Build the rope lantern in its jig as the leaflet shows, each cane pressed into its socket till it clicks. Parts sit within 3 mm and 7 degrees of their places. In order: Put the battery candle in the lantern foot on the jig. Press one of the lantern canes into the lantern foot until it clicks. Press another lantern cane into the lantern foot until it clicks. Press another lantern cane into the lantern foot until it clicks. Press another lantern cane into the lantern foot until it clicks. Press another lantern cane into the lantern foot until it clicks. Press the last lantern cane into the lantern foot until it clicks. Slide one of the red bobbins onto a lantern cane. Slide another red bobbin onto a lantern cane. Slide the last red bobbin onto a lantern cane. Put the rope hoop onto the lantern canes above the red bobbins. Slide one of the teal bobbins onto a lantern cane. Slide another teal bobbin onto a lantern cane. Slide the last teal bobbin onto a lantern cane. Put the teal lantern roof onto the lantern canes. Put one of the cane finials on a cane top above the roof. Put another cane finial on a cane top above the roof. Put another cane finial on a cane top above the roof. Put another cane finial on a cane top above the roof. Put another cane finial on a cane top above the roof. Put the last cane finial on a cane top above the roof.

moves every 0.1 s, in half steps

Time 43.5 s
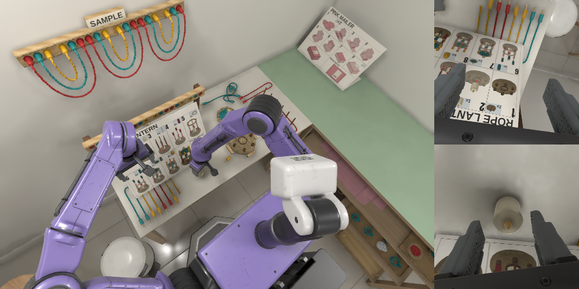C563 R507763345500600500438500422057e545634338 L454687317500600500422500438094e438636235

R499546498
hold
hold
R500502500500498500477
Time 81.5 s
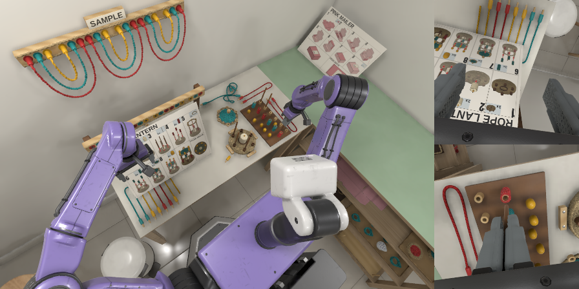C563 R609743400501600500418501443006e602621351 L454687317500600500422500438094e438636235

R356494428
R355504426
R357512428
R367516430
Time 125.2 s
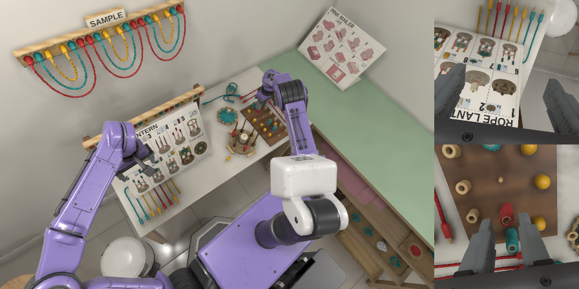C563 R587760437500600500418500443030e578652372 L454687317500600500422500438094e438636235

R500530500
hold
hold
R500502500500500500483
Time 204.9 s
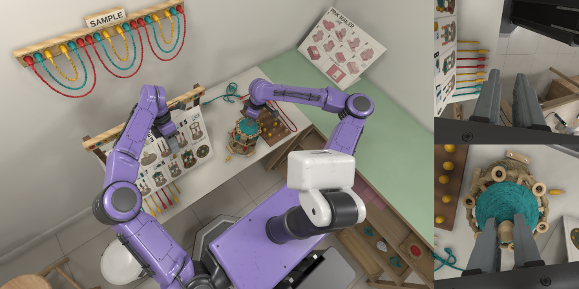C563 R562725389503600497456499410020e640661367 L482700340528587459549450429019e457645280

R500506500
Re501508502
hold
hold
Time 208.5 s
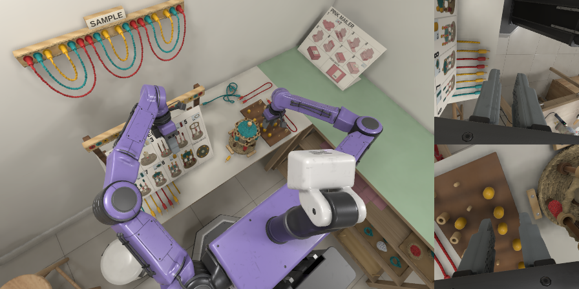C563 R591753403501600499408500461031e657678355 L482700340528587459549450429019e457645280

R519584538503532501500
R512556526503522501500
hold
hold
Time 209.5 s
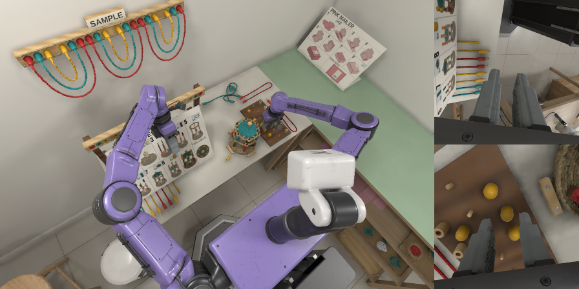C563 R593762407500600500404500472031e654675359 L482700340528587459549450429019e457645280

R500552500
R498556501e480498520
R498542501
R500526500
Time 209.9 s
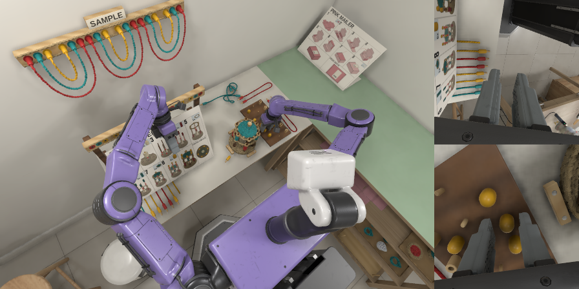C563 R593770407500600500404500472031e651675362 L482700340528587459549450429019e457645280

hold
R499504498501500502482
hold
hold
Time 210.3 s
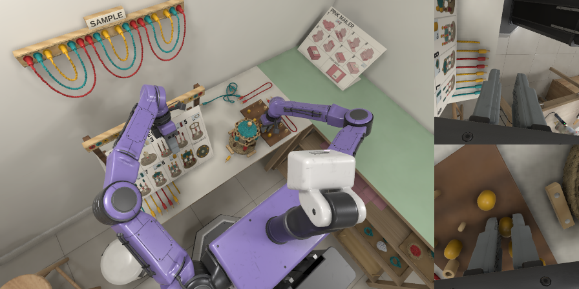C563 R593771407500600500404500472017e651675362 L482700340528587459549450429019e457645280

R500500500
R500498500500500500496
R500486500
R500468500
R498436494
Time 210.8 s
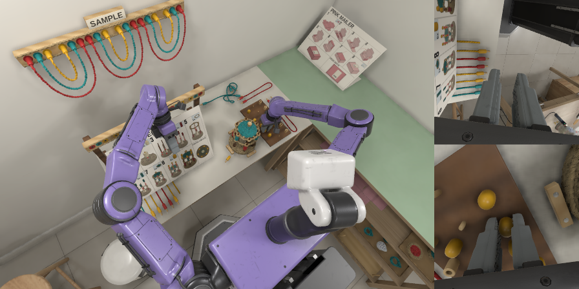C563 R593770407500600500404500472017e651675361 L482700340528587459549450429019e457645280

R495408487
R485386467
R477376449
R466376427
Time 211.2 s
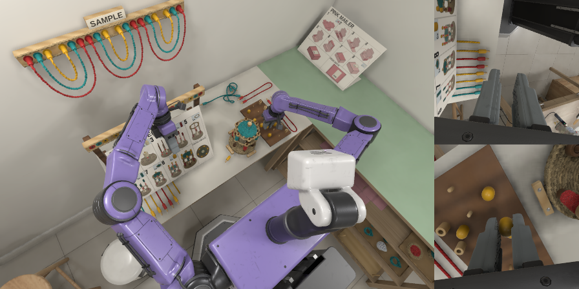C563 R592756404499600500404499472017e657678356 L482700340528587459549450429019e457645280

R461382412499500498500
R457386403
R452392401
R437400402
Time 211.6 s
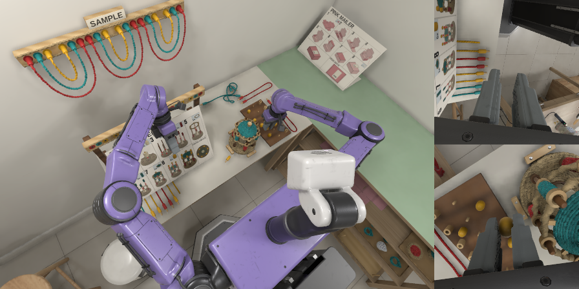C563 R586738391499600500404500472017e660681352 L482700340528587459549450429019e457645280

R421414408
R402436421
R391458438
R402478456
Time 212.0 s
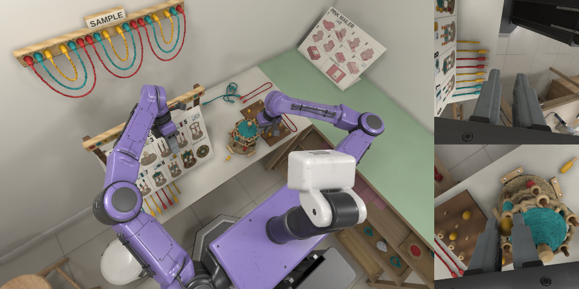C563 R573727379500600500404500472017e654672358 L482700340528587459549450429019e457645280

R420490470
R451498482
hold
hold
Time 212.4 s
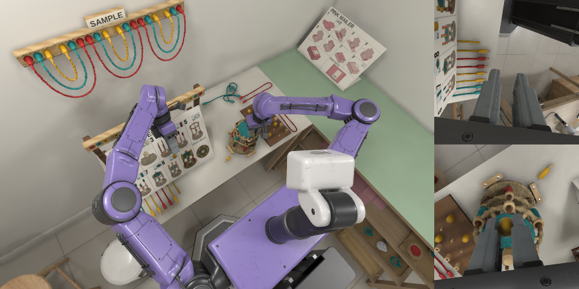C563 R563726375500600500404500472017e646663364 L482700340528587459549450429019e457645280

hold
hold
hold
R497514499
R497528499
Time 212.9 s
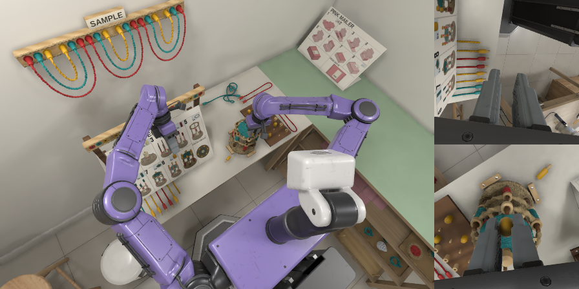C563 R563727375500600500404500472017e646663364 L482700340528587459549450429019e457645280

R499544498e496514506
R500550500e494516507
R500550500e494516507
R500544500e498514505
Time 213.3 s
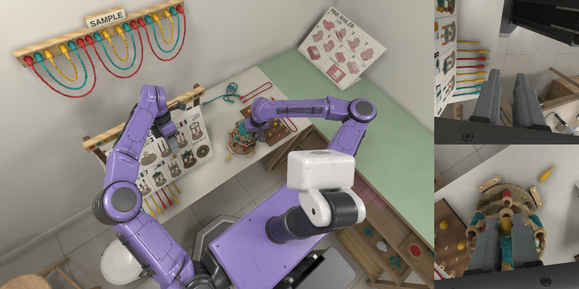C563 R563734375500600500404500472017e645665365 L482700340528587459549450429019e457645280

R500530500
hold
hold
hold
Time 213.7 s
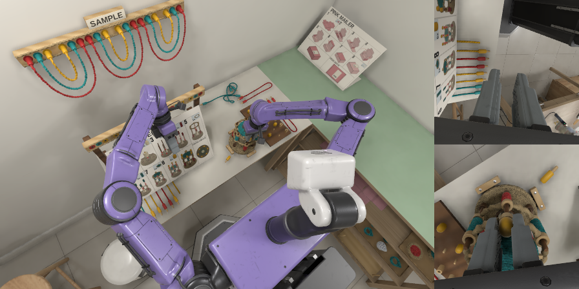C563 R563737375500600500404500472017e645666365 L482700340528587459549450429019e457645280

hold
R500500500500500500510
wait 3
R499498498
R499486498
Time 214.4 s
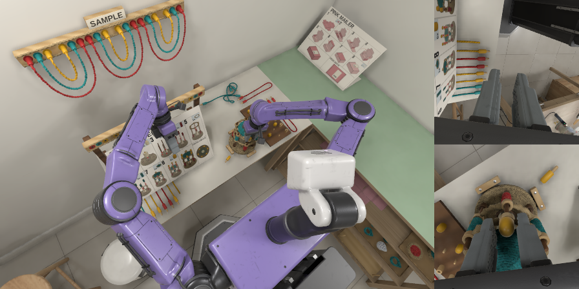C563 R563737375500600500404500472027e645666365 L482700340528587459549450429019e457645280

R500468500
R506436511
R517412522500498500500
R538416550500486500500
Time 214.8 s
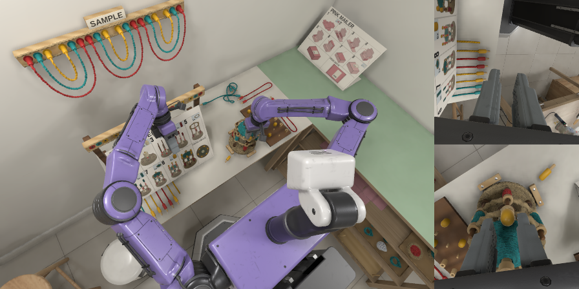C563 R563730376500600500404500472027e646665364 L482700340528587459549450429019e457645280

R559438576500474500500
R578472601500464500500
R589498616500460500500
R587526623499456498500
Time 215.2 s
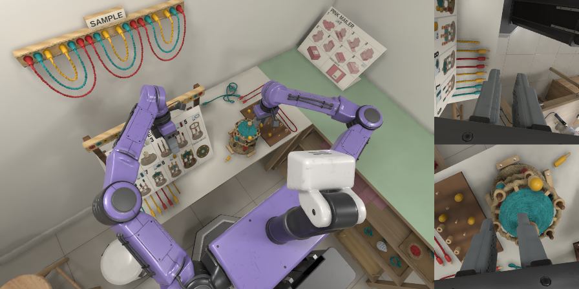C563 R573722389499600500409499458027e652669360 L482700340528587459549450429019e457645280

R579550624501456497500
R556580614501454497500
R534606601502454499503
R512626588502454499500
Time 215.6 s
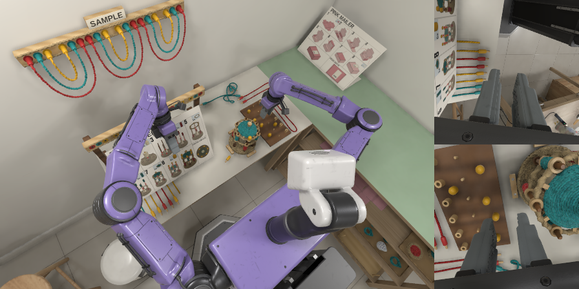C563 R582731406500600499421499439030e652671360 L482700340528587459549450429019e457645280

R500638579502456499500e444496545
R491640572504458499500e437502547
R488636564504460499500
R487612552503468501500
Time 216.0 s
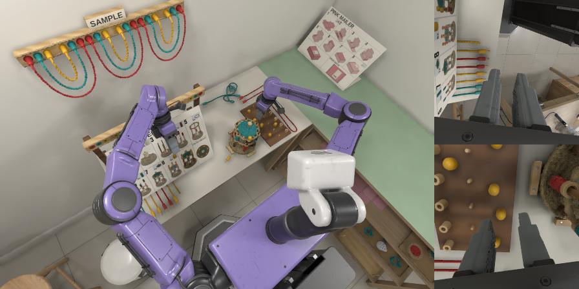C563 R582751417500600499436499424030e644670367 L482700340528587459549450429019e457645280

R491584538503476501500
R494552524
R496528512503492501500
hold
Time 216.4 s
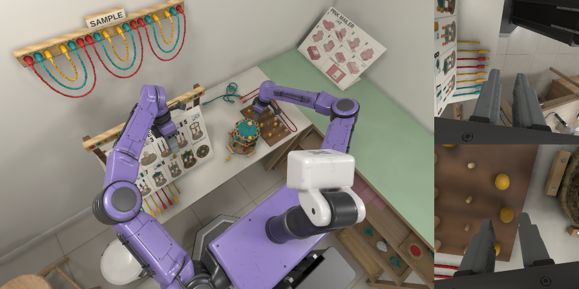C563 R581762422500600500444500417030e637672370 L482700340528587459549450429019e457645280

hold
hold
hold
R499516498
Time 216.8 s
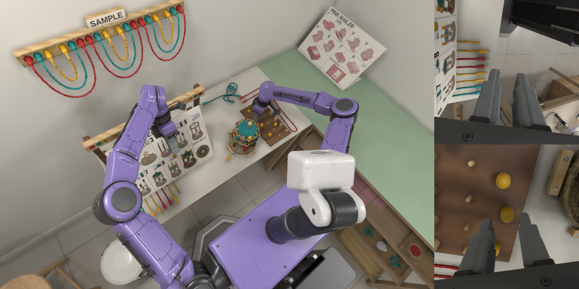C563 R581762422500600500444500417030e637672371 L482700340528587459549450429019e457645280

R497534499
R498552501
R498556501
R498544501
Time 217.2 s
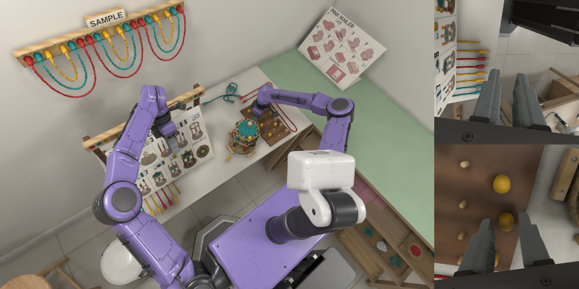C563 R580769422500600500444500417030e635673372 L482700340528587459549450429019e457645280

R500526500
hold
R500504500500500500483
R500500500
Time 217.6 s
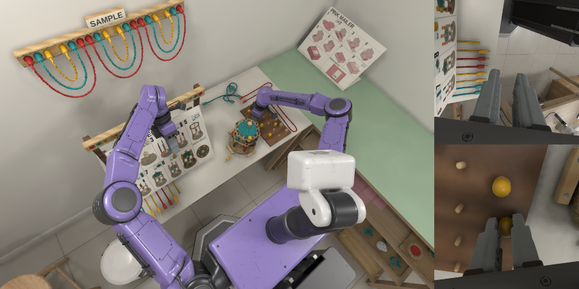C563 R581771422500600500444500417017e633674373 L482700340528587459549450429019e457645280

R500500500
hold
R500498500500500500496
R500488500
R499472498
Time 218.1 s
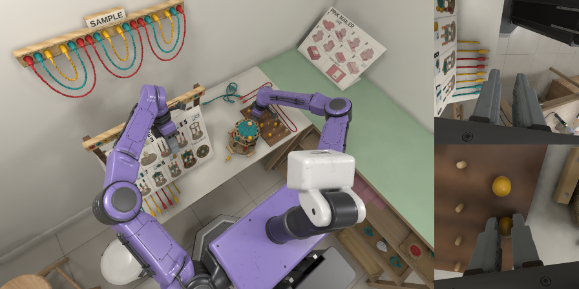C563 R581771422500600500444500417017e633674372 L482700340528587459549450429019e457645280

R496440495
R490410491e529482485
R478386481
R465374470
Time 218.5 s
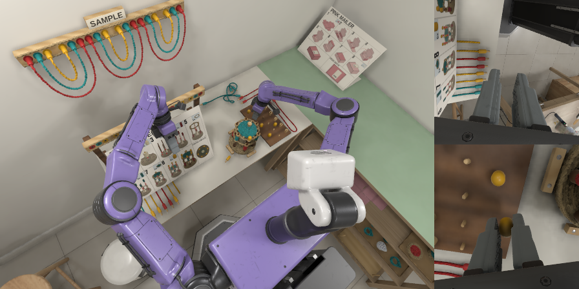C563 R579758421500600500444500417017e637671371 L482700340528587459549450429019e457645280

R455368461
R449368455
R442370449
R437376445
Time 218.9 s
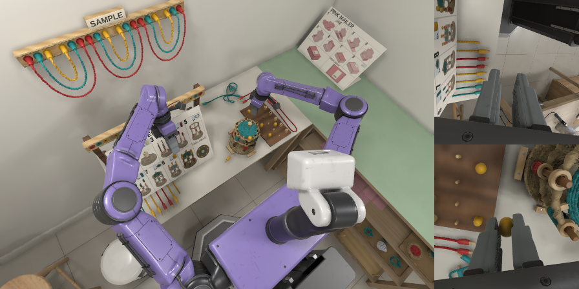C563 R571739414500600500444500417017e639666369 L482700340528587459549450429019e457645280

R423394433e478460504
R412418424
R404448416
R404472416
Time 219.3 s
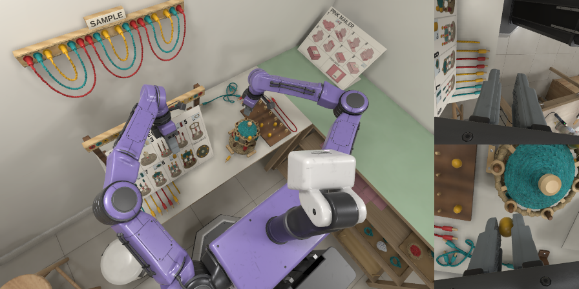C563 R559727404500600500444500417017e635660369 L482700340528587459549450429019e457645280

R420488430
R440494448
R465498468
hold
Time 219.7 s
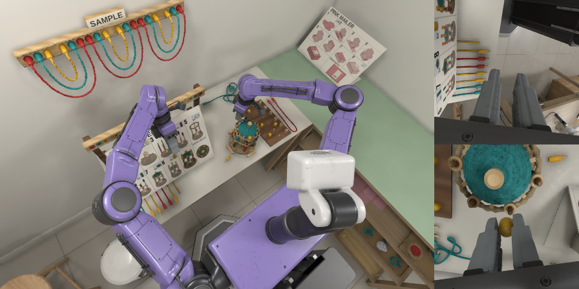C563 R550726396500600500444500417017e629655371 L482700340528587459549450429019e457645280

hold
hold
hold
R499514498
R499528498
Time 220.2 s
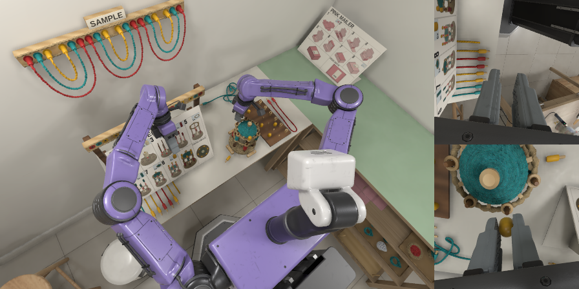C563 R549727395500600500444500417017e628655371 L482700340528587459549450429019e457645280

R499544498e496520508
R499550498
R500550500
R500544500
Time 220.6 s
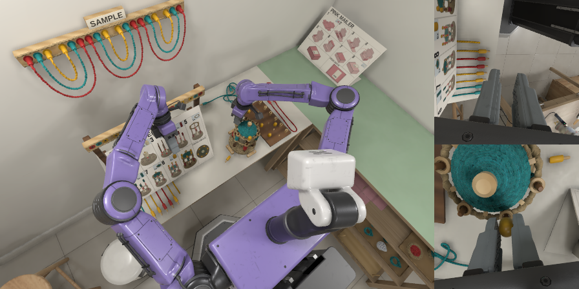C563 R549734395500600500444500417017e627658372 L482700340528587459549450429019e457645280

R500532500
hold
hold
hold
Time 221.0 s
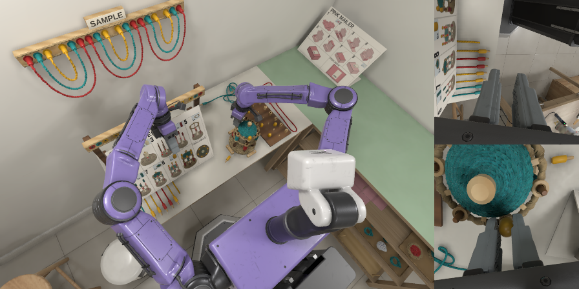C563 R549737395500600500444500417017e627659373 L482700340528587459549450429019e457645280

hold
R500500500500500500510
hold
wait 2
R500496500
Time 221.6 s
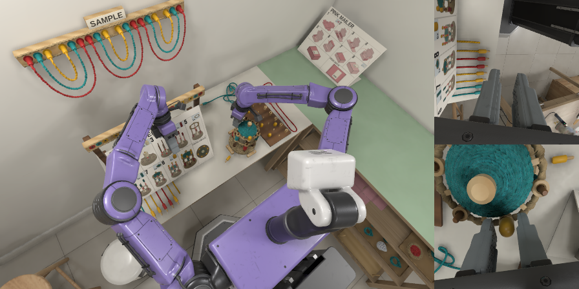C563 R549737395500600500444500417027e627659373 L482700340528587459549450429019e457645280

R500484500
R503468501
R510438509
R523420521
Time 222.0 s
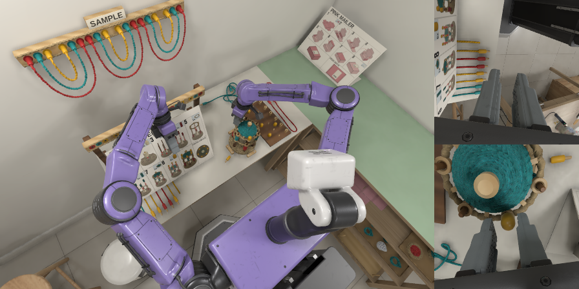C563 R550732396500600500444500417027e628658372 L482700340528587459549450429019e457645280

R549438546500502500500e540500483
R575476570500504500500e549520484
R595520588500506500500e553538487
R604550595500508500500e549544488
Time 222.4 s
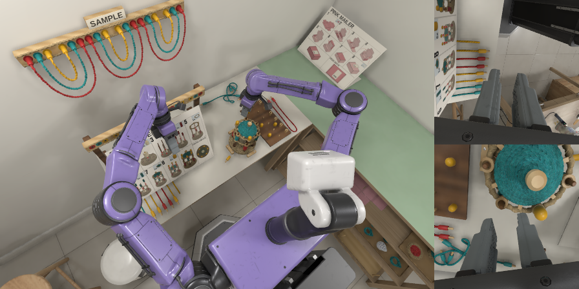C563 R560728405499600500443499418027e634659370 L482700340528587459549450429019e457645280

R606576584e546546487
R606594567500506500503e546548485
R601610541501506497500e545552483
R597620519502506499500
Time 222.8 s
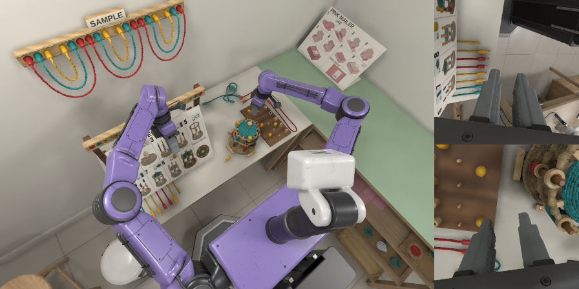C563 R575741415500600499440499420030e641666368 L482700340528587459549450429019e457645280

R591624502502506499500
R583620494502506499500
R567598492
R548572492500504500500
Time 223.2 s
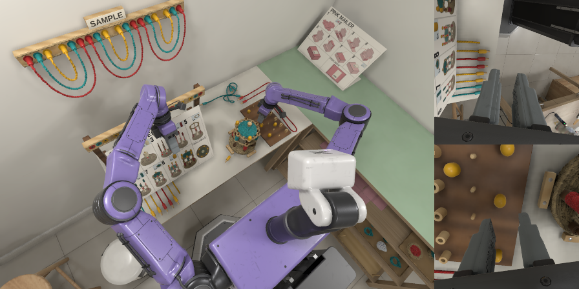C563 R587758415500600500438500422030e646672365 L482700340528587459549450429019e457645280

R528542496
R514522497
hold
hold
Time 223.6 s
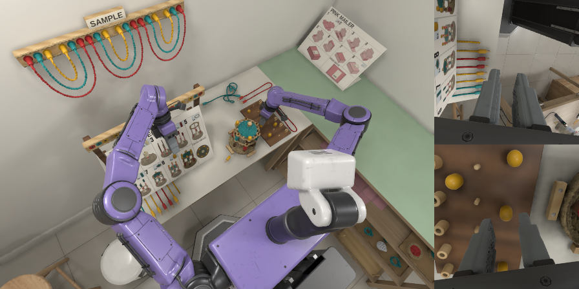C563 R590762415500600500437500422030e648674364 L482700340528587459549450429019e457645280

hold
hold
R500518500
R500534500
R502552499
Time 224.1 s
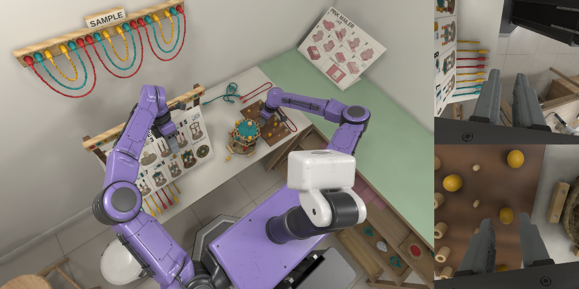C563 R590765415500600500437500422030e647674364 L482700340528587459549450429019e457645280

R500556500
R500544500
hold
hold
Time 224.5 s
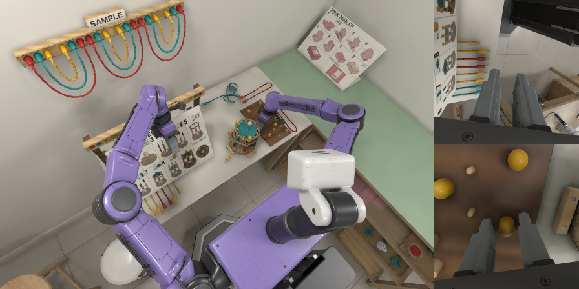C563 R590771415500600500437500422030e644674366 L482700340528587459549450429019e457645280

R502502499502500499483
R500500500
hold
R500500500500500500500
R500498500
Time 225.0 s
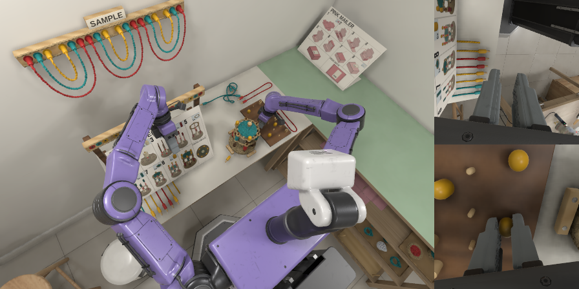C563 R590771415500600500437500422017e644674367 L482700340528587459549450429019e457645280

R500484500
R499466498
R498432494
R496400489
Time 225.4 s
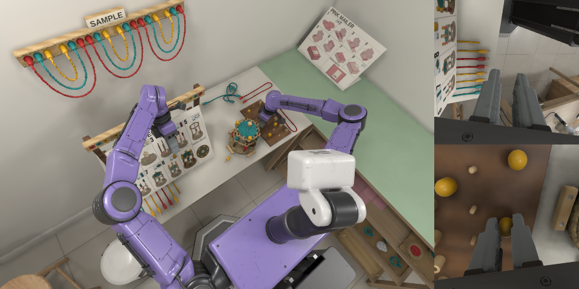C563 R590768415500600500437500422017e646674365 L482700340528587459549450429019e457645280

R490372478
R482358464
R473356446
R468360431
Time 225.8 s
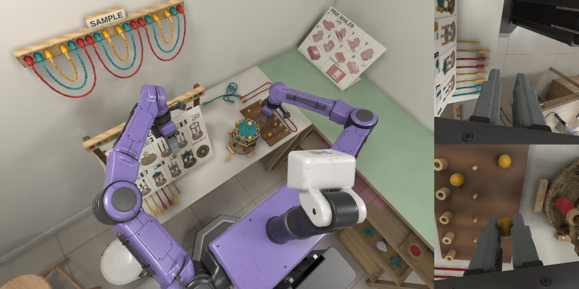C563 R588748411499600501437500422017e652673360 L482700340528587459549450429019e457645280

R459372415
R454386400
R448410389
R446436384
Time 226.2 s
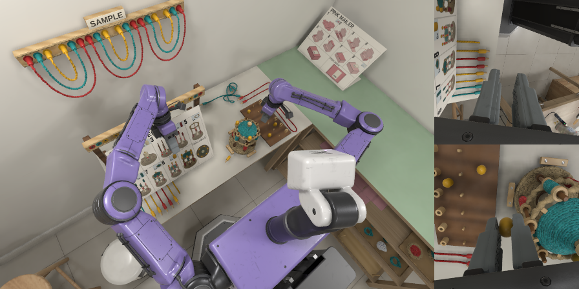C563 R581731397500600501437500422017e655674357 L482700340528587459549450429019e457645280

R451462399
R463480420
R477492449
hold
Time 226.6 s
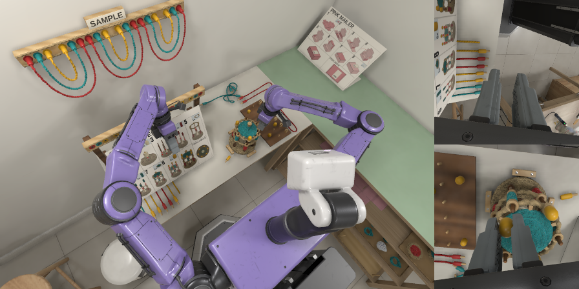C563 R575726384500600501437501422017e655672358 L482700340528587459549450429019e457645280

hold
hold
hold
hold
R500514500
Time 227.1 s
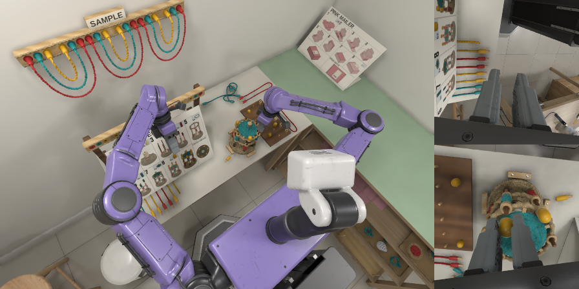C563 R574726383500600500437500422017e655672358 L482700340528587459549450429019e457645280

R500528500
R500544500
R501552502
R500550500
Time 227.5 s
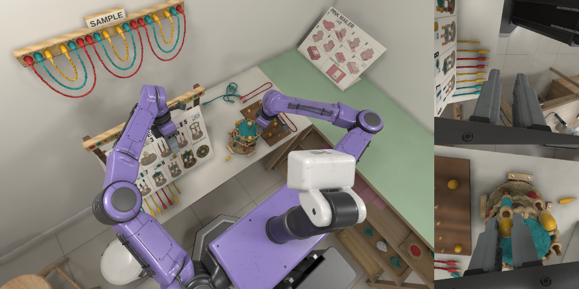C563 R574732383500600500437500422017e654672358 L482700340528587459549450429019e457645280

R500544500
R500530500
hold
hold
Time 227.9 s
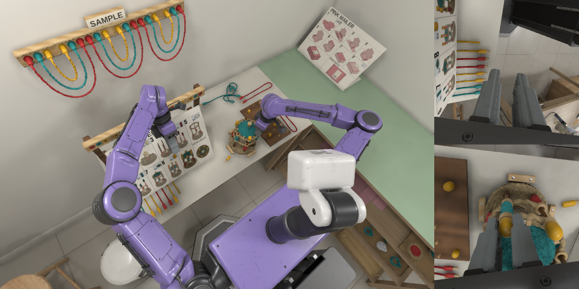C563 R574737383500600500437500422017e654673358 L482700340528587459549450429019e457645280

hold
hold
R499500498500500500510
hold
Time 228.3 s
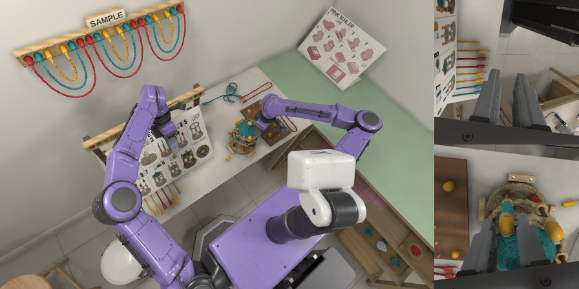C563 R574737383500600500437500422027e654673358 L482700340528587459549450429019e457645280

R499498498
R500486500
R501468502
R509440507500502500500
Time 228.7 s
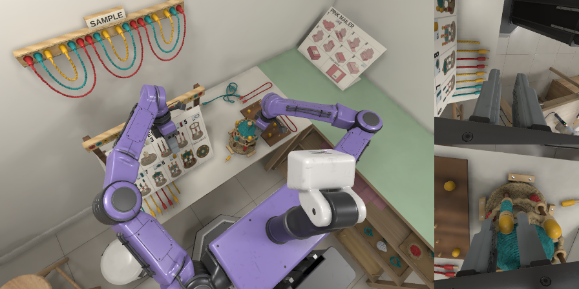C563 R574734383500600500437500422027e654673358 L482700340528587459549450429019e457645280

R520424514500508500500
R542454527500522500500
R559502538500536500503
R573556547500546500500
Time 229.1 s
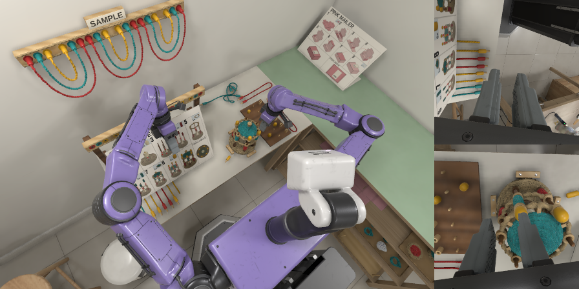C563 R580728387500600500429500429030e657675355 L482700340528587459549450429019e457645280

R577592552500550500500
R577614550499552498500
R573626547499552498500
R567630541499552498500e515514482
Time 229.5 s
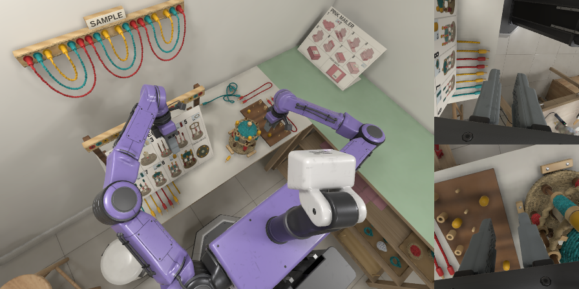C563 R591744394500600499413500450030e661683350 L482700340528587459549450429019e457645280

R562626539502550499500e507508489
R550606530502542499500
R537578525502530499500
R523548515502518499500
